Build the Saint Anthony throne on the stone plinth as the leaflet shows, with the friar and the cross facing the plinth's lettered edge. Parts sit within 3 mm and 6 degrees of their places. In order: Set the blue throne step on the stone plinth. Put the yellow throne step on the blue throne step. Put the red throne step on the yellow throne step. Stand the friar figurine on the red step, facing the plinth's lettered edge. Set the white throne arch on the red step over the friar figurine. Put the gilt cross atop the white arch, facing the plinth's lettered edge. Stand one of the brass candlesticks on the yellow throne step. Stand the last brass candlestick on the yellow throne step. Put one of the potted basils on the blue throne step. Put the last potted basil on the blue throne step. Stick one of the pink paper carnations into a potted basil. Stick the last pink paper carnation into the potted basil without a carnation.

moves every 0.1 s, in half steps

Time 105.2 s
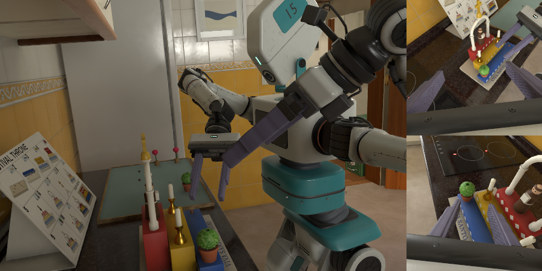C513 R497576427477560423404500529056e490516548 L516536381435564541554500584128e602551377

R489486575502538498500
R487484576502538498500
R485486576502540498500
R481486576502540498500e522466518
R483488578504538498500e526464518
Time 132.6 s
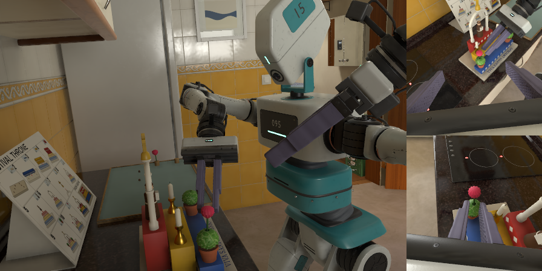C513 R497576409491564424401500512020e490529534 L530536378432564537548500588128e616551380

hold
hold
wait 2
R500486500500500500514
R500472500
R500466496
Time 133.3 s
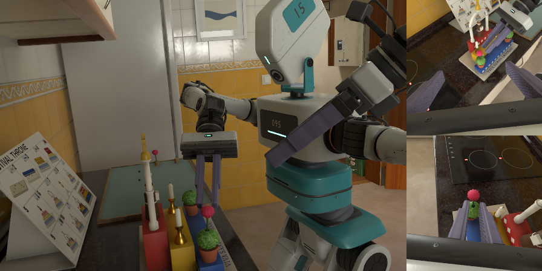C513 R497572409491565424401500512022e491528534 L530536378433564537548500588128e616551380

R501468488502500502500
R499480472507500505500
R500494458509498509500
R502506456509500511500
R502512462507500509500
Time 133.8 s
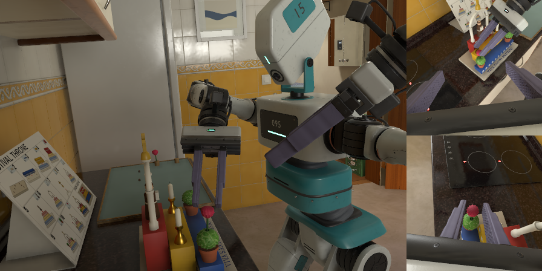C513 R498569400487569429401492511034e497527524 L530536378433564537548500588128e616551380

R500508478505500506500
hold
R500500500
R500500500498500500491
hold
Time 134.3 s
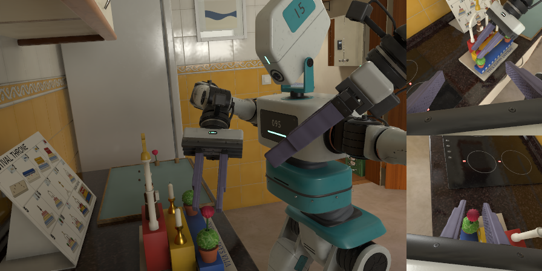C513 R497570398486569429401491511034e500528520 L530536378432564537548500588128e616551380

R500500500500500500500
hold
hold
hold
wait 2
R500510500
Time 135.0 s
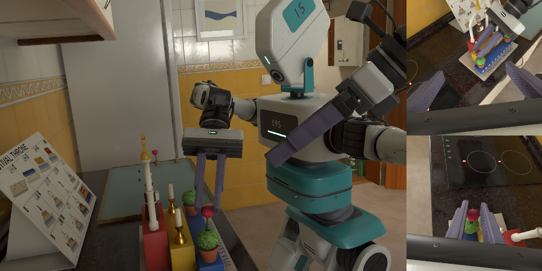C513 R497570398486569429401491511025e500528520 L530536378433564537548500588128e616551380

R498518500
R498522502
R496520502
R496522502
R498520502
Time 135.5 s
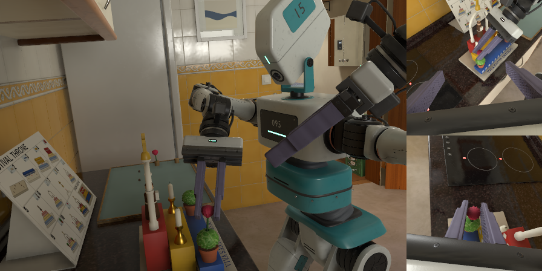C513 R497575398486569429401491511026e499530521 L530536378432564537548500588128e616551380

R498516502
R498510500
hold
R498502500
R496498502495500494500
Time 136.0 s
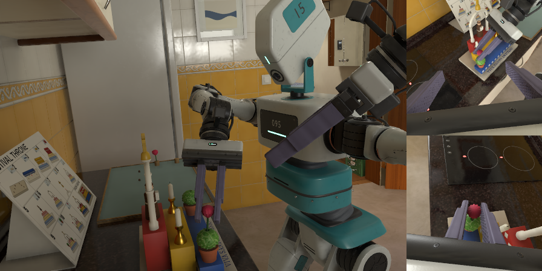C513 R497576398486569429401491511025e498530521 L530536378433564537548500588128e616551380

R496496504489500489500
R496496504489500489500
R498498502491500493500
R500498502492500497500
R498500504490500499500e491492515
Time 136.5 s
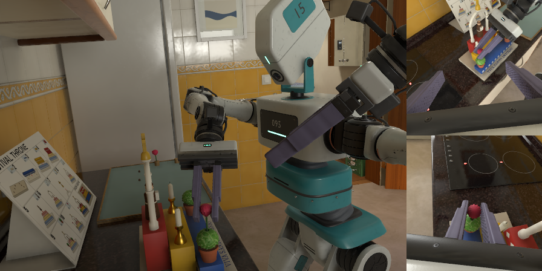C513 R496576399490563423401499511025e494532526 L530536378432564537548500588128e616551380

R498502504488500501500
R500502504488500501500
R502504504492500501500
hold
hold
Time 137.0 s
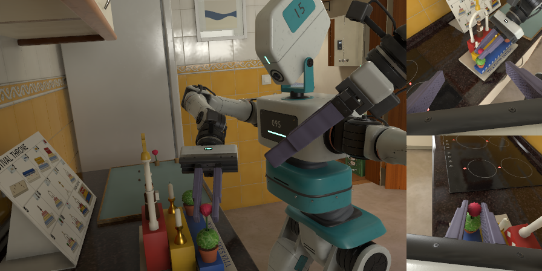C513 R496576400490557418401499512025e492531529 L530536378432564537548500588128e616551380

hold
R500500500500500500509
hold
hold
hold
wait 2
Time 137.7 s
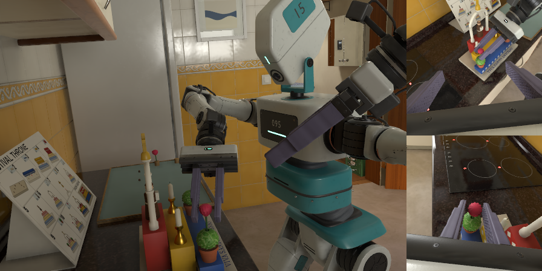C513 R496576400490557418401499512034e492531529 L530536378433564537548500588128e616551380

R501498510504500500500
R505498528508500499500
R506496540512500497500
R504496538512500497500
R502498526508500499500
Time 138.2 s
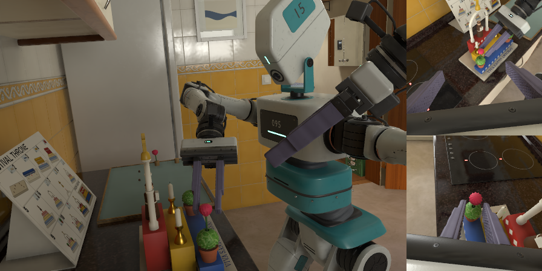C513 R497576408491563423401500512034e491528533 L530536378433564537548500588128e616551380

R503500514504500500500
R501500506
hold
hold
R500502500500500500486
hold
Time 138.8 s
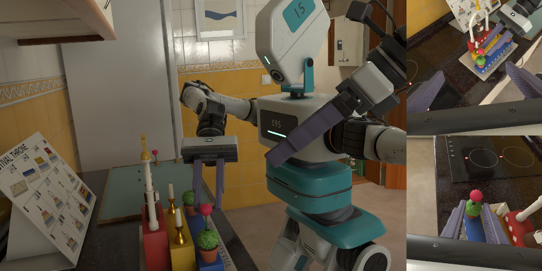C513 R497576409491564424401500512034e491528534 L530536378433564537548500588128e616551380

hold
hold
hold
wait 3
R499500494
R499500488
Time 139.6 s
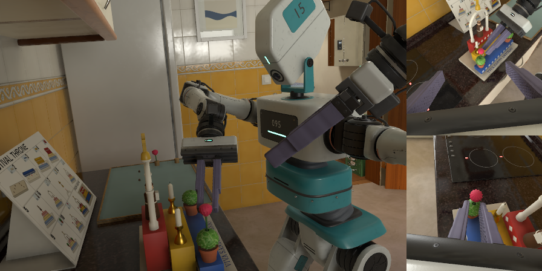C513 R497576409491564424401500512020e491528534 L530536378433564537548500588128e616551380

R499500488
R499498492
R500498496
R500500496
hold
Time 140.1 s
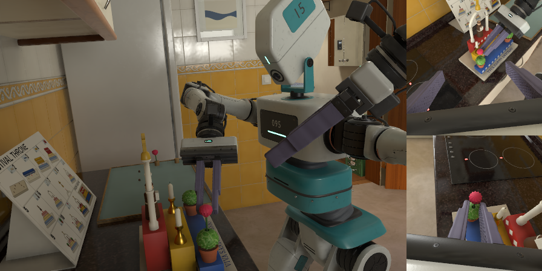C513 R497576407491564424401500512020e491528532 L530536378433564537548500588128e616551380

hold
hold
hold
R498500498
hold
R500500498
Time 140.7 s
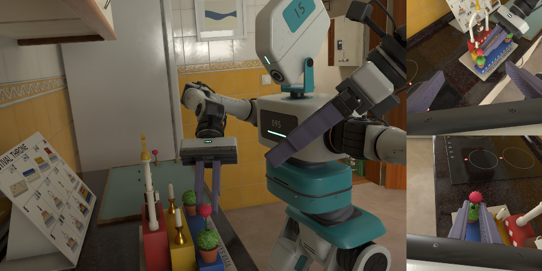C513 R497576406491564424401500512020e491529532 L530536378433564537548500588128e616551380

hold
R500500498
hold
hold
hold
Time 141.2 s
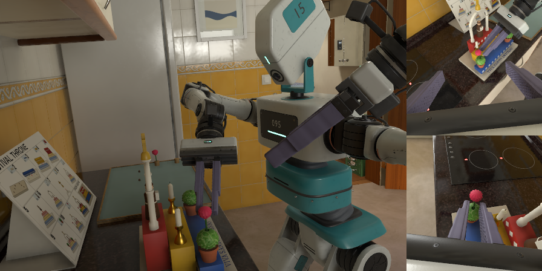C513 R497576406491564424401500512020e492529532 L530536378433564537548500588128e616551380

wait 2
R500500502
R501500512
R504500520
R503500516
hold
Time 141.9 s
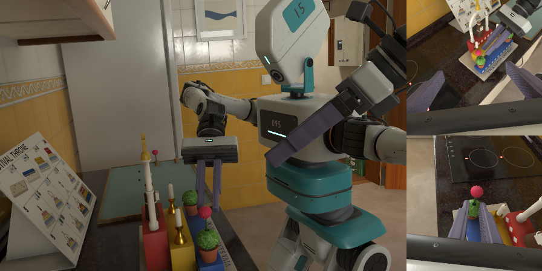C513 R497576409491564424401500512020e491528534 L530536378433564537548500588128e616551380

hold
hold
R500486500502500500514
R500472500
R502466496
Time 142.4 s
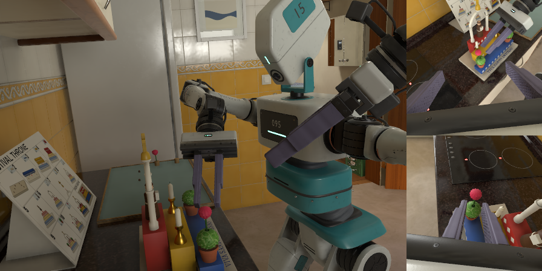C513 R497572409491565424401500512034e491527534 L530536378433564537548500588128e616551380

R499468488502500500500
R493480471508500499500
R494494454514500497500
R495508450514500497500
R496512460512500499500
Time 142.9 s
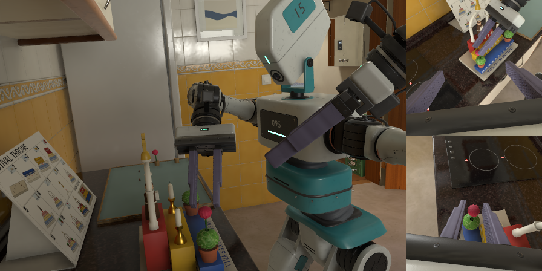C513 R496570399493572431401501511034e498529522 L530536378433564537548500588128e616551380

R496508480
hold
hold
R498500500500500500490
hold
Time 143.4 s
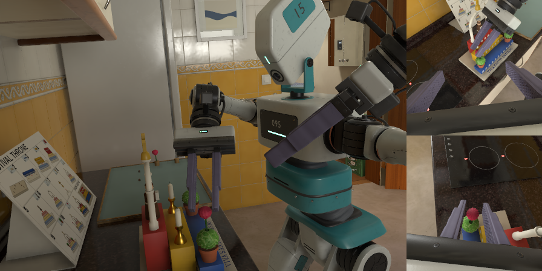C513 R496570398492573432401500511034e501530518 L530536378433564537548500588128e616551380

hold
hold
hold
hold
R500508500
R500516502
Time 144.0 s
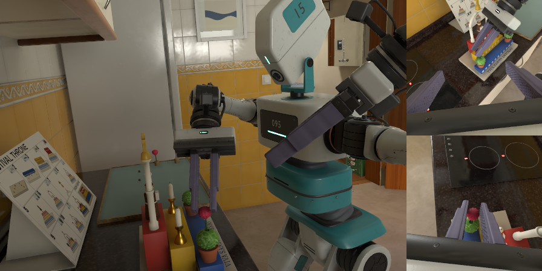C513 R496571398492573432401500511025e501530518 L530536378432564537548500588128e616551380

R500522502
R500528502
R500530504
R500524502
R500518502
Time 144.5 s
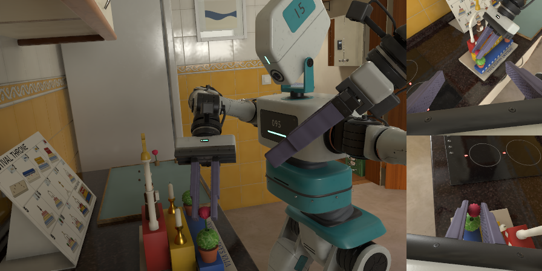C513 R496575398492573432401500511025e499532519 L530536378432564537548500588128e616551380

R500514502
hold
R500504500500500500500
R500498502492500501500
R501496506486500501500
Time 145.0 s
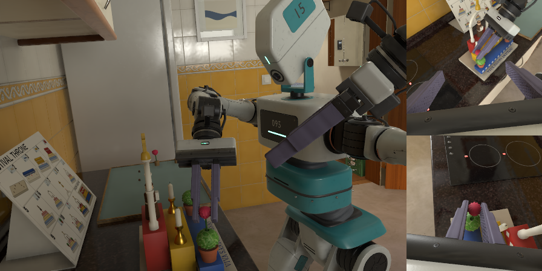C513 R496576399492570429401500511024e498532521 L530536378433564537548500588128e616551380

R501496506484500503500
R500496504486500503500
R502498504488500501500
R500500504490500501500
R500502504488500503500
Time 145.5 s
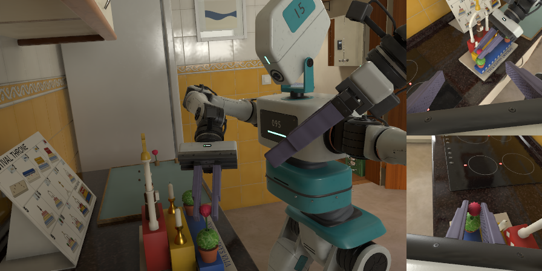C513 R496576400490561421401499512024e493531527 L530536378432564537548500588128e616551380

R500504504488500503500
R502504504492500501500e497492510
hold
hold
hold
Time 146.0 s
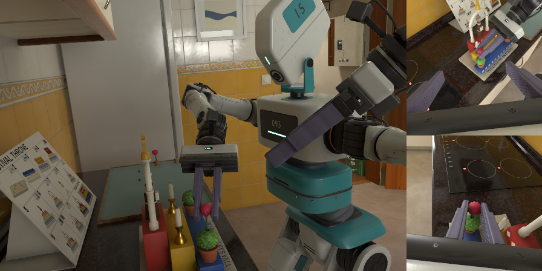C513 R496576401490556418401499512024e492530530 L530536378433564537548500588128e616551380

R500500500502500500510
hold
R500500500500500500500
hold
hold
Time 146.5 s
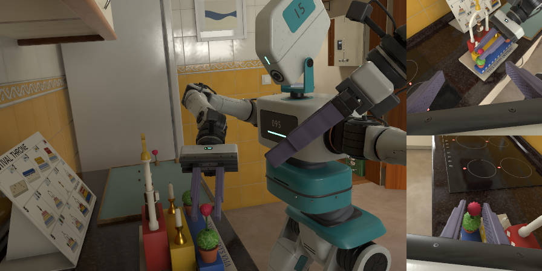C513 R496576401490557418401499512034e493530530 L530536378433564537548500588128e616551380

hold
R500500502
R502498518506500499500
R505498536512500497500
R506496540512500497500
R505498534510500497500
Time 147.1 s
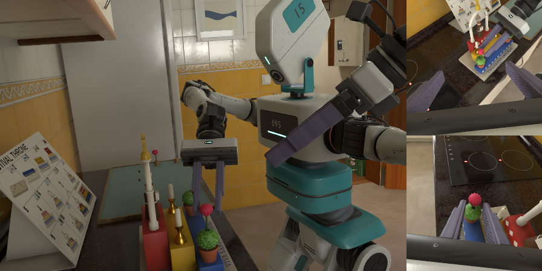C513 R497576408490563423401500512034e492527533 L530536378432564537548500588128e616551380

R504500520
R501500508
R500500502502500500500
hold
hold
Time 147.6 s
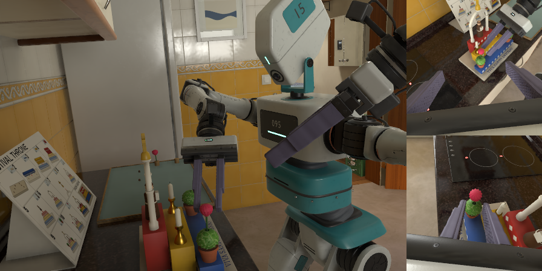C513 R497576409491564424401500512034e491526535 L530536378433564537548500588128e616551380

R500500500500500500486
hold
hold
hold
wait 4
R499500494
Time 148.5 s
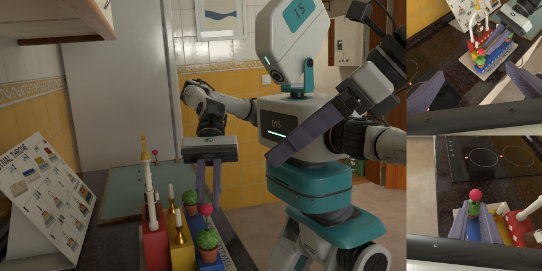C513 R497576409491564424401500512020e491526535 L530536378433564537548500588128e616551380

R499500488
R499500488
R497500492
R499500494
R500500496
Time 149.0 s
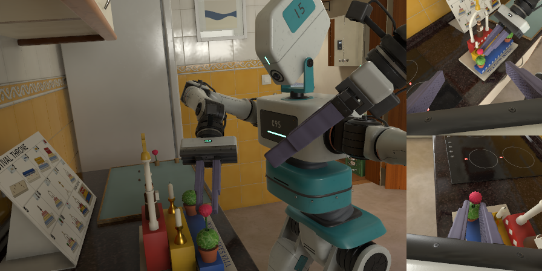C513 R497576407491564424401500512020e492527532 L530536378433564537548500588128e616551380

hold
hold
R500500498
hold
R500500498
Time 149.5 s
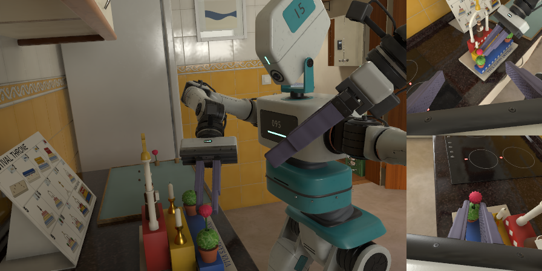C513 R497576406491564424401500512020e492527532 L530536378433564537548500588128e616551380

R500500498
R500500498
hold
R498500498
hold
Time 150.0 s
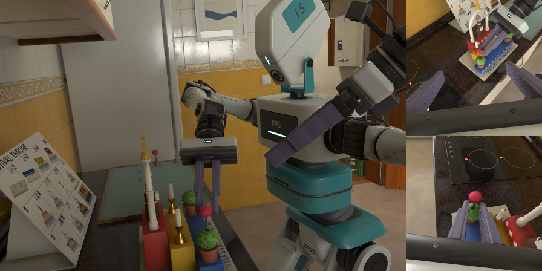C513 R497576406491564424401500512020e492528531 L530536378433564537548500588128e616551380

hold
hold
hold
R500500502
R503500512
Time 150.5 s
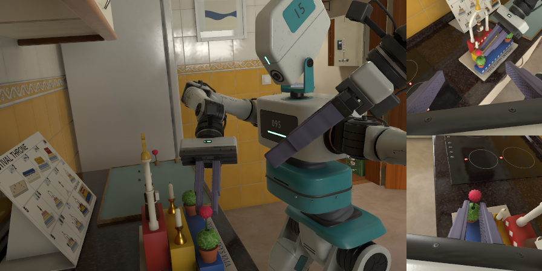C513 R497576406491564424401500512020e492528531 L530536378433564537548500588128e616551380

R504500520
R503500516
hold
hold
hold
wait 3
